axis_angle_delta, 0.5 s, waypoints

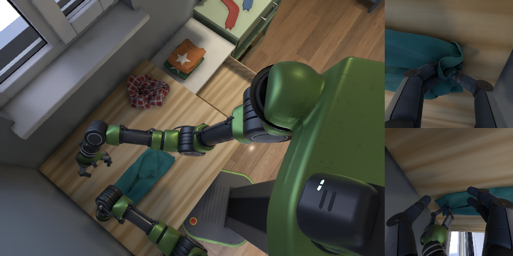R 625 -39 888, -3 25 -97, -61 -77 -18, 69, tips 0 -44 146, 12 43 146, -12 43 147. L 530 106 776, -4 -8 -100, 46 89 -9, 0, tips 0 4 138, 12 -9 142, -12 -7 142. Base. Camera 235 5 1918, 3 -28 -96, -98 -20 3

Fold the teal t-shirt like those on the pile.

right position: 0.0 0.0 -0.1; gripper: 7.0; thumb: 0.0 0.0 0.0; index: 0.0 0.0 0.0; middle: 0.0 0.0 0.0
left position: -0.2 -0.5 -0.3; thumb: 0.0 -1.2 -0.4; index: 0.0 1.4 -0.4; middle: 0.0 1.1 -0.3
base: 0.0 0.0 0.0
